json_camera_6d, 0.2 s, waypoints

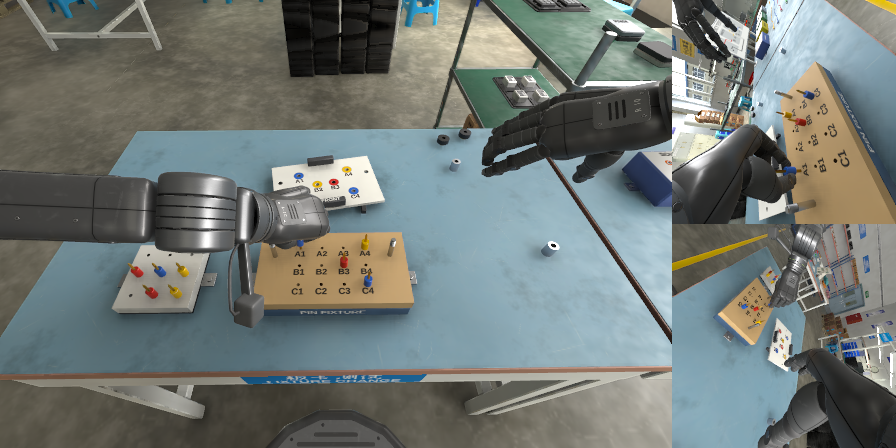R 270 -71 408, 7 23 97, -99 -13 10, 96, tips 15 -12 123, 21 106 124, 4 106 125, -13 107 122, -28 104 102. L -58 24 492, -15 25 96, -93 28 -22, 2, tips 16 -34 124, 17 -56 126, 7 -45 62, -10 -43 56, -22 -42 51. Base. Head 0 44. Camera 1280, 0 -62 -79
{"right": {"position": [0.270, -0.071, 0.408], "rotation": [-0.148, 0.964, -0.222, -0.987, -0.127, 0.102], "gripper": 0.096, "thumb": [0.015, -0.012, 0.123], "index": [0.021, 0.106, 0.124], "middle": [0.004, 0.106, 0.125], "ring": [-0.013, 0.107, 0.122], "little": [-0.028, 0.104, 0.102]}, "left": {"position": [-0.058, 0.024, 0.492], "rotation": [0.322, 0.927, -0.193, -0.935, 0.279, -0.220], "gripper": 0.002, "thumb": [0.016, -0.034, 0.124], "index": [0.017, -0.056, 0.126], "middle": [0.007, -0.045, 0.062], "ring": [-0.010, -0.043, 0.056], "little": [-0.022, -0.042, 0.051]}, "base": [0.000, 0.000, 0.000], "head": [0.000, 0.769]}

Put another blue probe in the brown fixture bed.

{"right": {"position": [0.270, -0.071, 0.408], "rotation": [-0.147, 0.964, -0.222, -0.987, -0.127, 0.103], "gripper": 0.096, "thumb": [0.015, -0.012, 0.123], "index": [0.021, 0.106, 0.124], "middle": [0.004, 0.106, 0.125], "ring": [-0.013, 0.107, 0.122], "little": [-0.028, 0.104, 0.102]}, "left": {"position": [-0.058, 0.026, 0.494], "rotation": [0.322, 0.927, -0.192, -0.935, 0.279, -0.219], "gripper": 0.000, "thumb": [0.018, -0.049, 0.120], "index": [0.019, -0.042, 0.120], "middle": [0.007, -0.045, 0.062], "ring": [-0.011, -0.043, 0.055], "little": [-0.021, -0.041, 0.052]}, "base": [0.000, 0.000, 0.000], "head": [0.001, 0.769]}
